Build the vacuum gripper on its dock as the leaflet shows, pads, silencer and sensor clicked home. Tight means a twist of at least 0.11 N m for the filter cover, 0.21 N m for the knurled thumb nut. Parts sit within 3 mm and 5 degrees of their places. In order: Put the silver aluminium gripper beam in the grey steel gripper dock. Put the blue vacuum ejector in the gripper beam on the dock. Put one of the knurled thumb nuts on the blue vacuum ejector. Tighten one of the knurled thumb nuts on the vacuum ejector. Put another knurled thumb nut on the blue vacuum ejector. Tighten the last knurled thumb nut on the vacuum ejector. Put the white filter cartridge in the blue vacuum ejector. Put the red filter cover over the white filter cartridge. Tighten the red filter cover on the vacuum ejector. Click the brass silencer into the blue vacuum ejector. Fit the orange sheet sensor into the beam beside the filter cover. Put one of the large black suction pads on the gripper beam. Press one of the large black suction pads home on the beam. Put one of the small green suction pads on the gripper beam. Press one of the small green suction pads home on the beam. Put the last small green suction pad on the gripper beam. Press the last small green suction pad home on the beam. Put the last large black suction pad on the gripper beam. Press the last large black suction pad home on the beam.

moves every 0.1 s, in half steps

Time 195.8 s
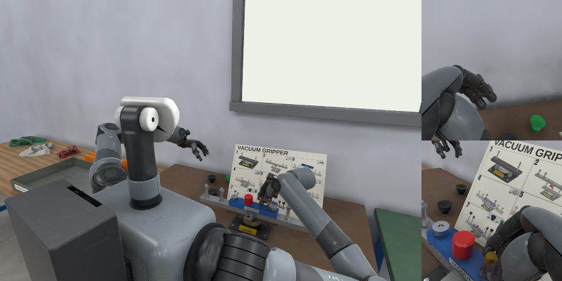C518 R549628447456589511511493599008t517536624i525560625m506560625r486543556e581616332 L488623547557579478464499407064t517493623i527413625m506413624r487460566e400566464

R497500503
R496500501
R495500497t504530487
R495502497t505532485i499482493m500484491
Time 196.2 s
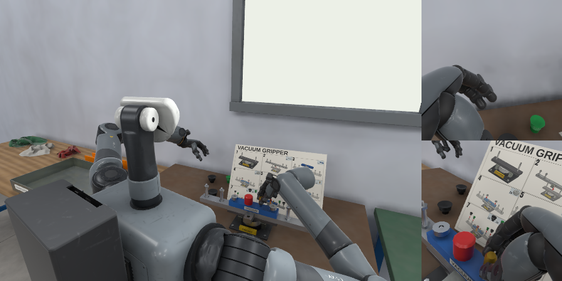C518 R548628447456589511511493599008t517536624i525560625m506560624r486543556e581616333 L488623547557579478464499407064t517493623i527413625m506413624r487460566e400566464

R497502497
R498502494
R501502496m500483491
R503502497
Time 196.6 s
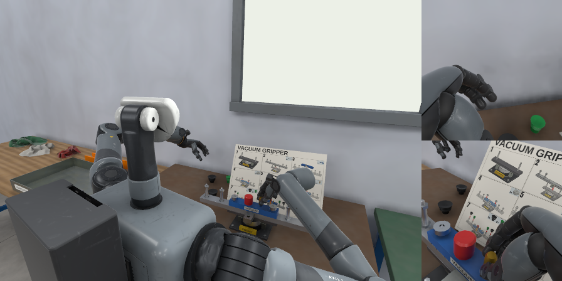C518 R548629447456589512511492599008t517536624i525561625m506561624r486543556e581616332 L488623547557579477464499407064t517493623i527413625m506413624r487460566e400566464

R504502499
R502502501
R501502504
R499500504
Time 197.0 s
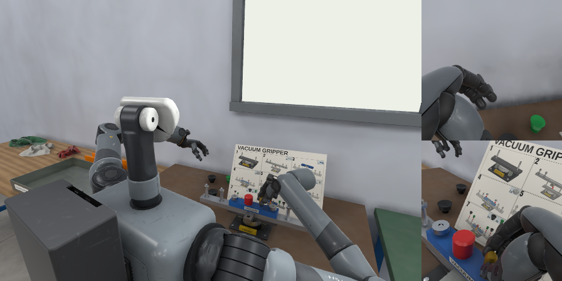C518 R549629447455589511511493599007t517536624i525561625m506560624r486543556e581616332 L488623547557579478464499407064t517493623i527413625m506413624r487460566e400566464

R497500503
R494500502
R496502499
R499504498
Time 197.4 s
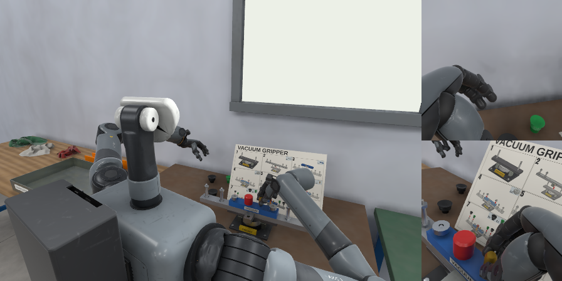C518 R548629448456589511511493599008t517536624i525561625m506560624r486543556e581616333 L488623547557579478464499407064t517493623i527413625m506413624r487460566e400566464

R499506498
R499504498498500499500
hold
R500502500
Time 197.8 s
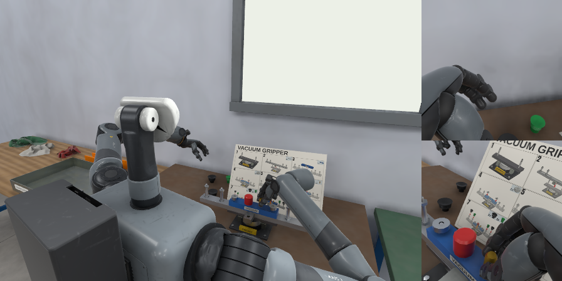C518 R548630447456589510511494599008t517536624i525561625m506560624r486543556e581616333 L488623547557579478464499407064t517493623i527413625m506413624r487460566e400566464

Rt504531486
hold
hold
R499502498
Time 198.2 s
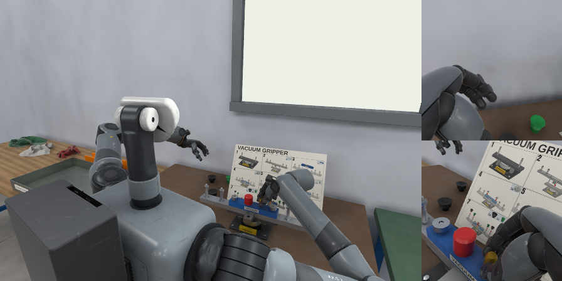C518 R548630447456589510511494599007t516536624i525560625m506560624r486543556e581616333 L488623547557579478464499407064t517493623i527413625m506413624r487460566e400566464

R499508498
R499510498
R499514498
R500520500
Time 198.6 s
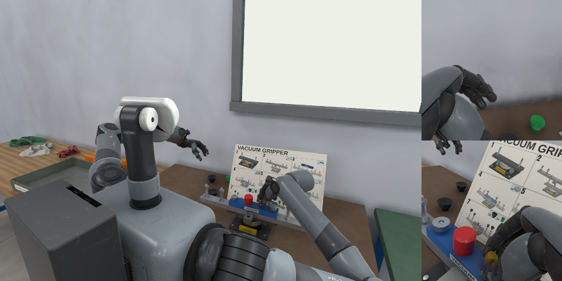C518 R548631447456589511511493599007t516536624i525560625m506560624r486543556e580617332 L488623547557579478464500407064t517493623i527413625m506413624r487460566e400566464

R500524500
R499528498
R498532499
R501502502498500501500t505533484i499483493m500484492
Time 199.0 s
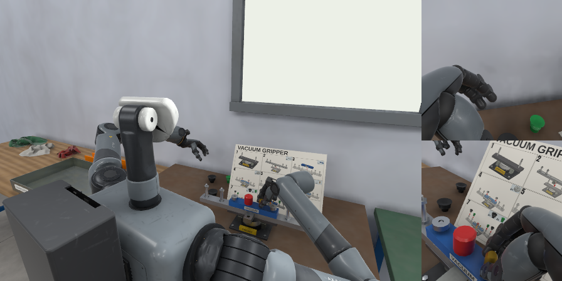C518 R548631447456589512511491599007t517536624i525560625m506560624r486543556e580617332 L488622547557579478464500407064t517493623i527413625m506413624r487460566e400566464

hold
hold
hold
hold
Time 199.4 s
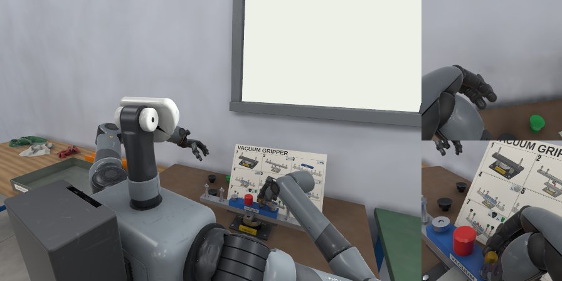C518 R548631447456589512511492599007t517536624i525560625m506560624r486543556e580617332 L488623547557579478464500407064t517493623i527413625m506413624r487460566e400566464

hold
R500500500498500501500
R499498498
R498498501
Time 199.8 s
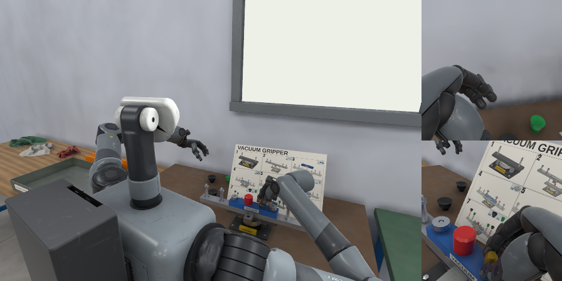C518 R548631447456589511511493599007t516536624i525560625m506560625r486543556e580617332 L488623547557579478464499407064t517493623i527413625m506413624r487460566e400566464

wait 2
Rt502517493i499491497m500492496
Rt500499500i500499500m500499500
Ri500501500m500501500
Rt500499500i500502500m500502500
Rt500499500i500502500m500503500
R499498498t500498500i500502500m500503500
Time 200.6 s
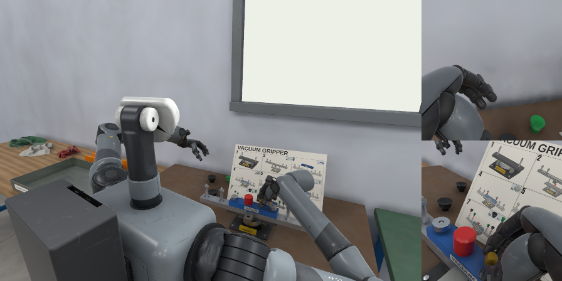C518 R548631447456589511511493599013t516533624i525563625m506563625r486543556e580617332 L488623547557579478464499407064t517493623i527413625m506413624r487460566e400566464

Rt501490500i501508500m500509500r500498504
Ri501507500m500510500r500497506
Ri500505500m500505500r500497507
Rt500497500m500500499r500499506
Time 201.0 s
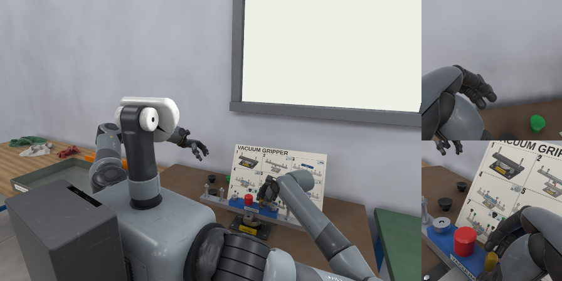C518 R548631447456589511511493599030t517524624i526570625m506572625r487540563e581617332 L488623547557579478464499407064t517493623i527413625m506413624r487460566e400566464

R500500500m500498500r500500504
hold
R504486499r500500501
R511464497t500501500r500500501
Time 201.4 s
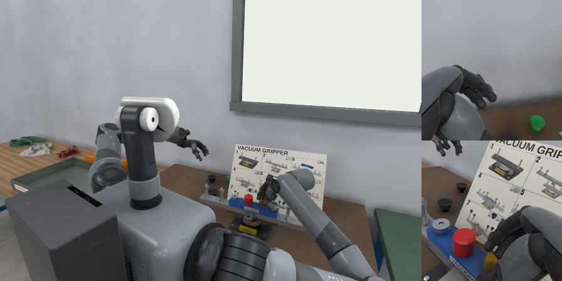C518 R548630447456589511511493599030t517523624i526570625m506570625r487540566e581616332 L488623547557579478464499407064t517493623i527413625m506413624r487460566e400566464

R499442498498492501500
R470428499497480503500
R436436503497472505500
R407462505497468505500
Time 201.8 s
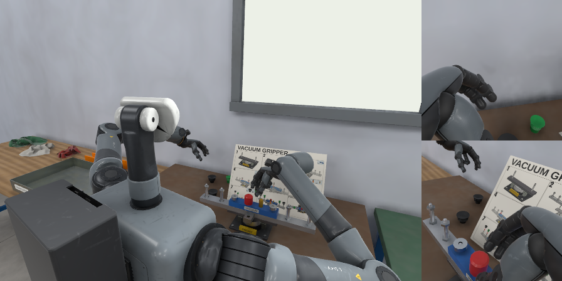C518 R542616447453588504498495600029t517524624i526570625m506570625r487540567e582612339 L488623547557579478464499407064t517493623i527413625m506413624r487460566e400566464

R395486507497468505500t500495500i500504500m500504500
R390498509497470505500
R390508508495470506500
R389516507495470506500
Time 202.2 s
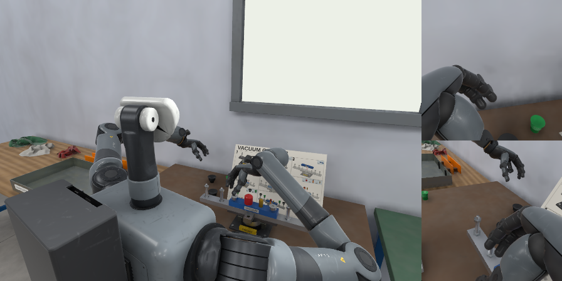C518 R519615448451587490475497597037t517520624i526574625m506574625r487540567e579613353 L488623547557579478464499407064t517493623i527413625m506413624r487460566e400566464

R391524506495470506500
R393530505495470506500
R397536504497470505500
R399544504497470505500
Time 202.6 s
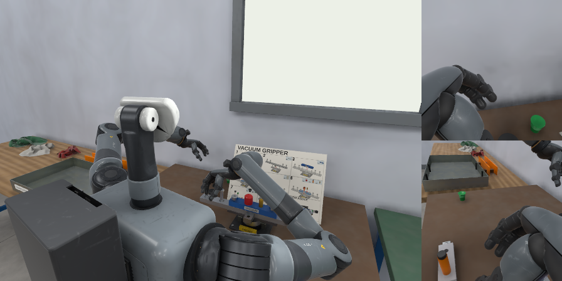C518 R493623449452584474451499587038t517519624i526574625m506574625r487540567e572616366 L488623547557579478464499407064t517493623i527413625m506413624r487460566e400566464

R413552501495472504500
R433556500497476503500
R457550496499484502500
R479538494498490501500
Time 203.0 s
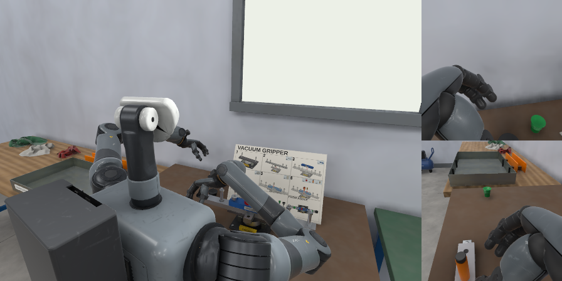C518 R480634448455582464438500578038t517519624i526574625m506574625r487540567e564621374 L488623547557579478464499407064t517493623i527413625m506413624r487460566e400566464

R493524496
hold
R500502500
hold
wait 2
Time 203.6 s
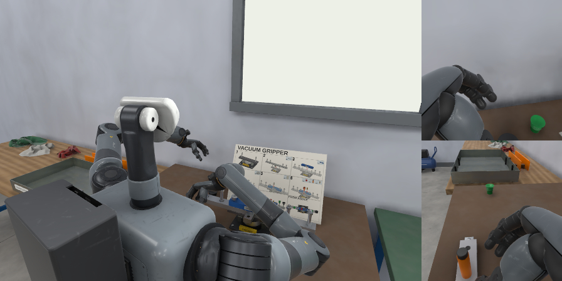C518 R479636448456582464437501578038t517519624i526574625m506574625r487540567e563622374 L488623547557579478464499407064t517493623i527413625m506413624r487460566e400566464

R486504494
R469510488
R458516486
R457520484501500502500
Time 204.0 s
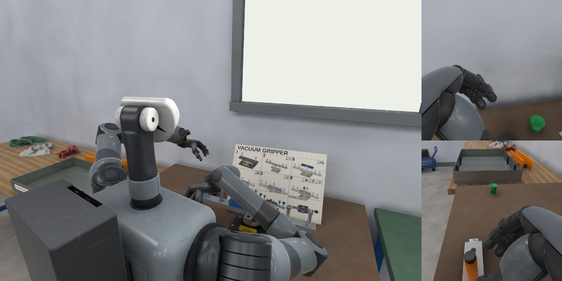C518 R474638446456582464437501578038t517519624i526574625m506574625r487540567e562623375 L488623547557579478464499407064t517493623i527413625m506413624r487460566e400566464

R466524483
R477528486
R484524490
R489518493
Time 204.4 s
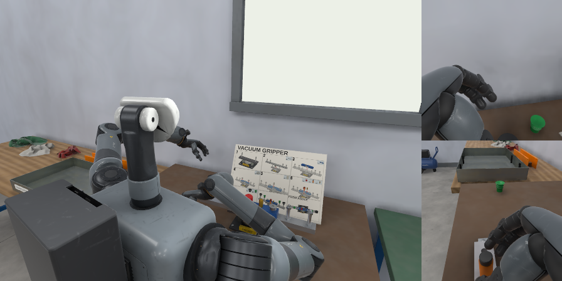C518 R468643443455582464437500578038t517519624i526574625m506574625r487540567e560626374 L488623547557579478464499407064t517493623i527413625m506413624r487460566e400566464

R494510495
hold
R500500500
Rt500507500i499494500m500495500
hold
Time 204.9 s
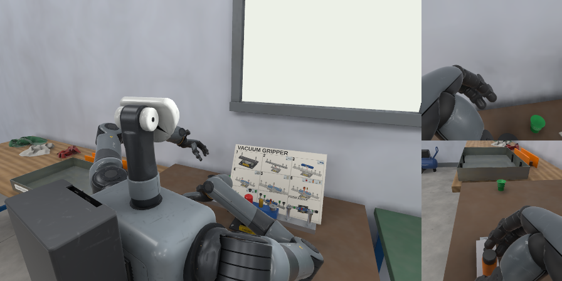C518 R467645443455582464437500578036t517520624i526573625m506573625r487540567e560627373 L488623547557579478464499407064t517493623i527413625m506413624r487460566e400566464

Rt500507500i499494500m500495500
Rt500506500i499493500m500495500
Rt500505500i499493500m500495500
Rt500505500i499493500m500495500
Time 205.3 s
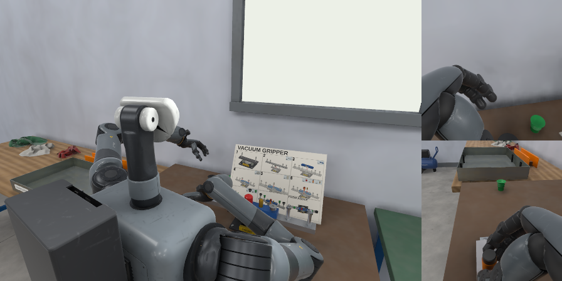C518 R467645443455582464437500578020t517529624i525564625m506566625r487540567e560627373 L488623547557579478464499407064t517493623i527413625m506413624r487460566e400566464

Rt500505500i499493500m500495500
Rt500501500m500495500
Ri500498499m500495500
Rt500504499i500495499m500499500
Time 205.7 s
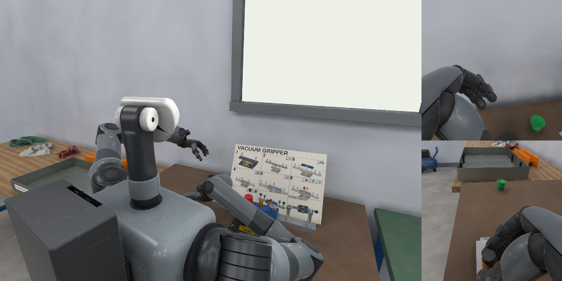C518 R467645443455582464437500578015t517529625i525560626m506561625r487540567e560627373 L488623547557579478464499407064t517493623i527413625m506413624r487460566e400566464

Rt502518495i499491497m500495497r500500499
Rt503530489i499485494m500490494r500500497
Rt505537484i498480492m500485492
Rr500500497
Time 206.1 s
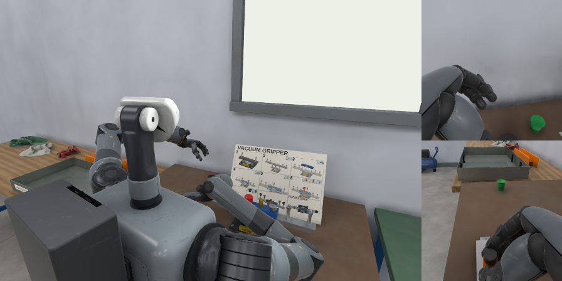C518 R467645443455582464437500578011t516532624i525559625m506561624r487540565e560627373 L488623547557579478464499407064t517493623i527413625m506413624r487460566e400566464

Rt505534485r500500497
Rr500500497
Rr500500497
hold
Rt505527489i499484493m500488495r500501497
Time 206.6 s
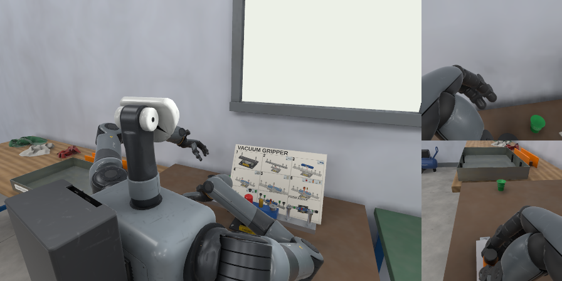C518 R467645443455582464437500578010t516532624i525559626m506561624r487540560e560627373 L488623547557579478464499407064t517493623i527413625m506413624r487460566e400566464

R500492500t504525491i499485494m500490496
R500476500r500501498
R504454499500506500500m500489495r500501498
R508434498500516500500
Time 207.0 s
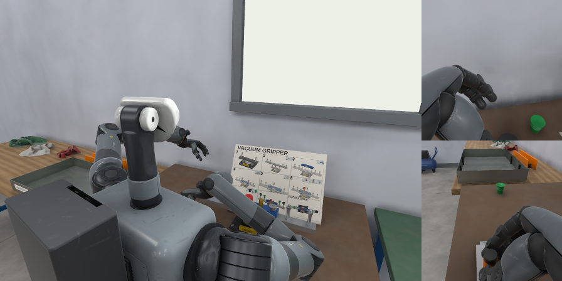C518 R467641443455582464438500578011t516532624i525559625m506561624r487541558e561625374 L488623547557579478464499407064t517493623i527413625m506413624r487460566e400566464

R522420497502524499500
R544416495502532499500t505527490i499484494r500501500
R565424495500538500500t505530488i499483493m500487494
R582440494500538500500t506533486i498481492m500486493e546474453
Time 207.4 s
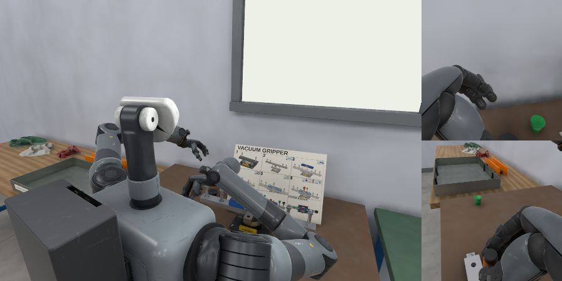C518 R476622442448582477459499591011t516532624i525559625m506561624r486543557e567621370 L488623547557579477464499407064t517493623i527413625m506413624r487460566e400566464

R592454493500536500500t506534485i498480492m500485493
R596464494500536500500
R598476493499536498500
R600484492499536498500
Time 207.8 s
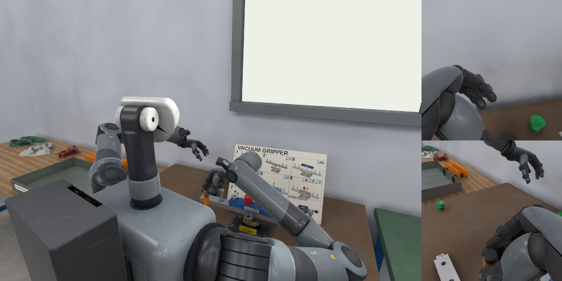C518 R497615442444582492485499599010t516532624i525559626m506561624r486543557e576617356 L488623547557579477464499407064t517493623i527413625m506413624r487460566e400566464

R603492494500538500500
R603500494500538500500
R603506494498536499500
R603514494498536499500
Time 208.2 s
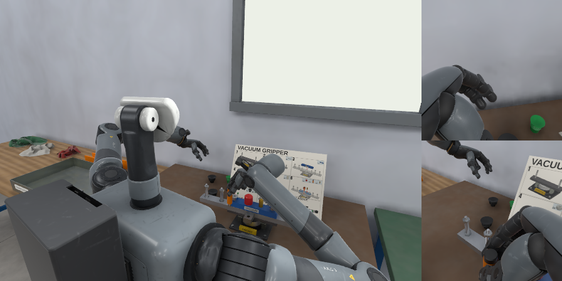C518 R519614441444583508514500599010t516533624i525559626m506561624r486543557e580616340 L488623547557579477464499407064t517493623i527413625m506413624r487460566e400566464

R588524494499534498500
R568532496499530498500
R543532497499520498500
R518528499500510500500
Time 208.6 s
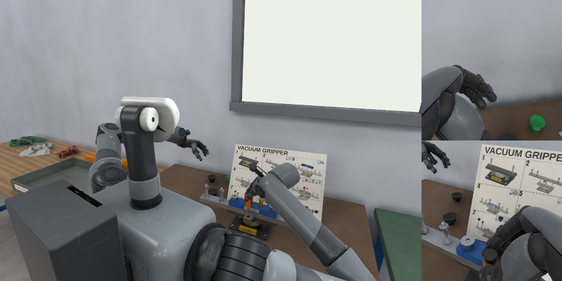C518 R535620440448583519535500594010t516533624i525559626m506561624r486543557e580617329 L488623547557579478464499407064t517493623i527413625m506413624r487460566e400566464

R502520499
R498510501
hold
hold
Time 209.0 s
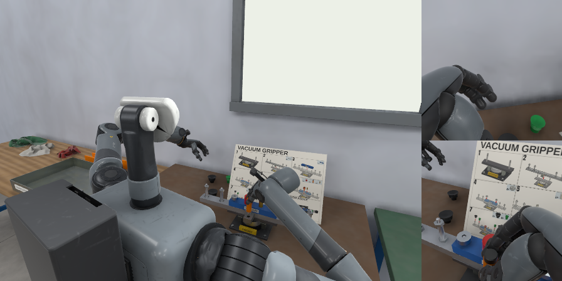C518 R535623440448583520536500593010t516533624i525559626m506561624r486543557e580618328 L488623547557579478464499407064t517493623i527413625m506413624r487460566e400566464

hold
R499502498501500498500
R497506497
R497508497501500498500
R499508498
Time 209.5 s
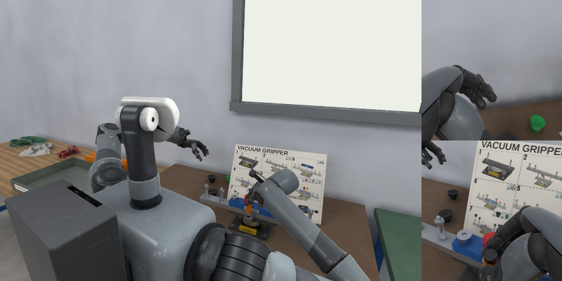C518 R535624440449584521536499593010t516533624i525559626m506561624r486543557e579619327 L488623547557579478464499407064t517493623i527413625m506413624r487460566e400566464

R500510500
R500510500
R500510500
R500510500
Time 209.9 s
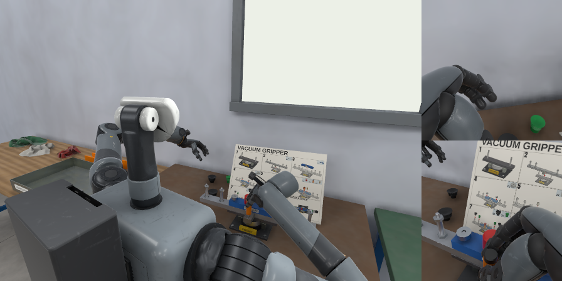C518 R535626440449584521536499593010t516533624i525559626m506561624r486543557e579620326 L488623547557579478464499407064t517493623i527413625m506413624r487460566e400566464

R500510500
R500510500
R500508500
hold
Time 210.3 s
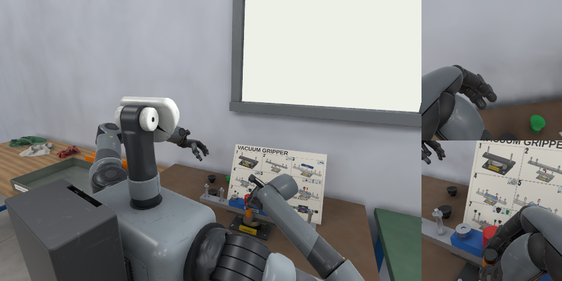C518 R535628440449584521536499593010t516533624i525559626m506561624r486543557e578621326 L488623547557579478464499407064t517493623i527413625m506413624r487460566e400566464

Rt507534485i498480491
hold
hold
R500502500
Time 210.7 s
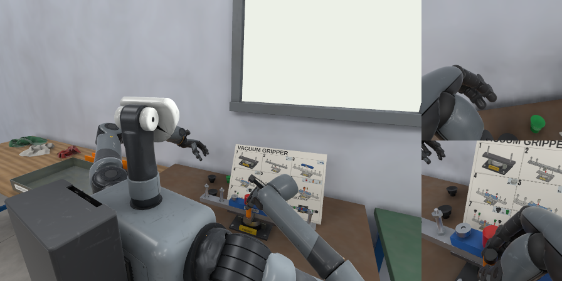C518 R535628440449584521536499593010t517532624i525559625m506560624r486543557e578621326 L488623547557579478464499407064t517493623i527413625m506413624r487460566e400566464

R500506500
R499510498
R499514498
R500518500
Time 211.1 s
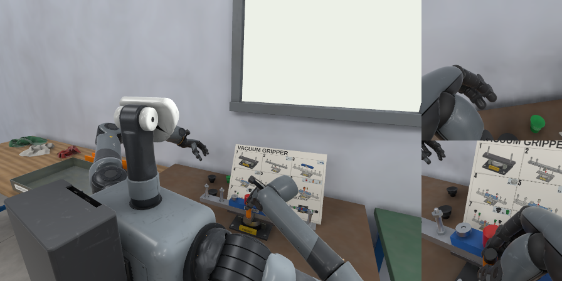C518 R535629440449584522536497593010t517532624i525559625m506560624r486543557e578621325 L488623547557579478464500407064t517493623i527413625m506413624r487460566e400566464

R502522499
R502526499
R500530500
R502500501498500501500t503534485
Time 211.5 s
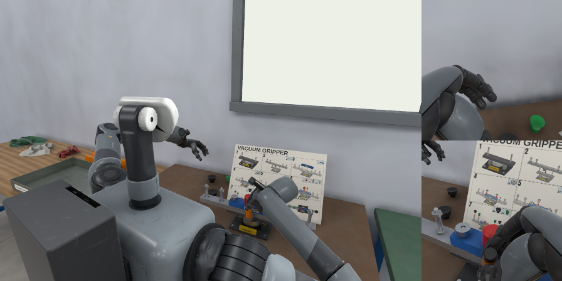C518 R535629440450583523536496593010t518533624i525559625m506560624r486543557e578622325 L487622547557579478464500407064t517493623i527413625m506413624r487460566e400566464

R500500500
hold
hold
hold
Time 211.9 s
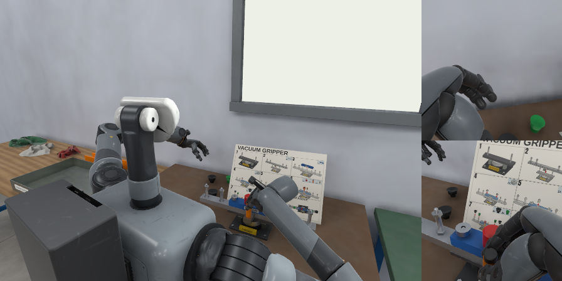C518 R535629440449583522536497593010t517533624i525559625m506560624r486543557e578621325 L488623547557579478464499407064t517493623i527413625m506413624r487460566e400566464

hold
R499500498496500501500
R499498498
hold
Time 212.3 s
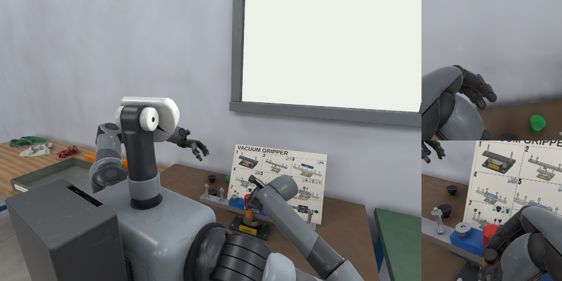C518 R535629440449584520536499593010t517533624i525559625m506560624r486543557e578621326 L488623547557579478464499407064t517493623i527413625m506413624r487460566e400566464

R499498498t505534484i498481492
hold
hold
Rt503518494i499490497m500492497 L500522500
Rt500499500i500499500m500499500 L500546500
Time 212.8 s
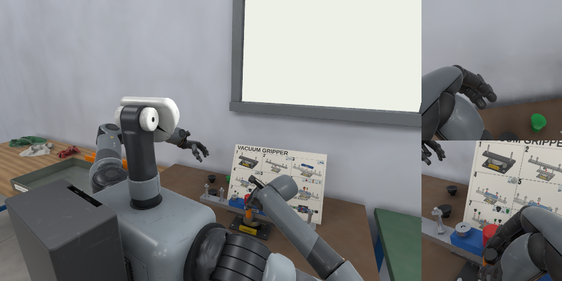C518 R535629440449584521536499593011t517532624i525560626m506561625r486543557e578621326 L488626547557579478464499407064t517493623i527413625m506413624r487460566e400566464

Ri500501500m500501500 L496572501
R500498500500500500500t500499500i500501500m500501500 L496584501
Rt500499499i500502499m500502499 L496584499
Rt500498499i500502499m500502499 L500568500
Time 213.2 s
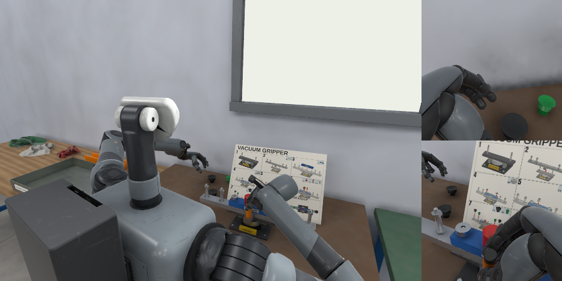C518 R535629440449584521536499593016t517530624i525562625m506563624r486543557e578621326 L487643547557579477464499407064t517493623i527413625m506413624r487460566e402574466

Rt500493500i501510499m500509500r500499504 L502548499e512518507
R501496498t500491500i501511499m500511500r500499505 L504530499
R509478495t500494500i501508499m500507500r500499505 L504514499
R518458490i500502500m500501500r500499505
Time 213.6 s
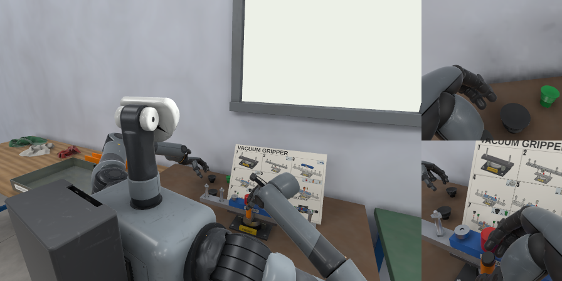C518 R536625439449584521536499593034t516522623i526572624m506573624r487542562e579620326 L488649547558579478464499407064t517493623i527413625m506413624r487460566e404577467

R539448476500498500500r500499505
R559448461501494502500r500499504
R574460448501492504500
R579476443501490504500
